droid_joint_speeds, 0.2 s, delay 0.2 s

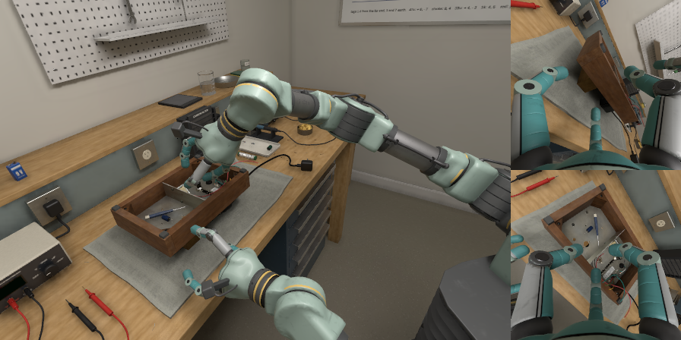R joints 118 36 -92 63 -143 106 -81, 696 -375 212, 59 -29 -75, -36 -93 8, 44, tips 0 -30 147, 26 15 146, -26 15 146. L joints 72 -9 -57 62 -153 31 11, 701 -259 93, 65 -76 -9, 5 -7 100, 92, tips 0 54 147, 46 -27 147, -47 -27 146. Torso joints 163. Camera 636 157 543, -12 -83 -54, -98 19 -7

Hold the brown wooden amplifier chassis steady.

[0.00, 0.00, 0.00, -0.01, 0.00, -0.01, 0.00, 0.69, 0.000, 0.000, 0.000, 0.000, 0.000, 0.000, 0.000, 0.000, 0.000, 0.00, 0.01, 0.00, 0.02, 0.00, 0.01, 0.00, 0.35, 0.000, 0.000, 0.000, 0.000, 0.000, 0.000, 0.000, 0.000, 0.000, 0.000]
